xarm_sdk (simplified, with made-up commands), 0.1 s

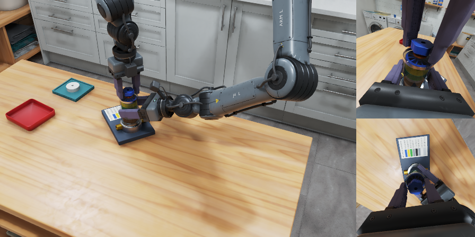R 369 4 165, 0 -1 -100, -100 8 0, 46. L 373 -1 100, 55 -79 -26, -82 -57 0, 60. Base. Camera 802 849 809, -47 -63 -63, -81 59 1
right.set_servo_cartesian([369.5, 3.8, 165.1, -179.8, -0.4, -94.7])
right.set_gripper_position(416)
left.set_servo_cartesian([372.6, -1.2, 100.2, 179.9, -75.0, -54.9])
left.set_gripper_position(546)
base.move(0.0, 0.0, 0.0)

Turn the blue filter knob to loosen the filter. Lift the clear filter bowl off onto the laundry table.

right.set_servo_cartesian([369.2, 4.0, 165.2, -179.8, -0.4, -124.5])
left.set_servo_cartesian([372.4, -1.4, 100.0, 179.9, -75.0, -54.9])
left.set_gripper_position(493)
base.move(-0.1, 0.2, 0.0)
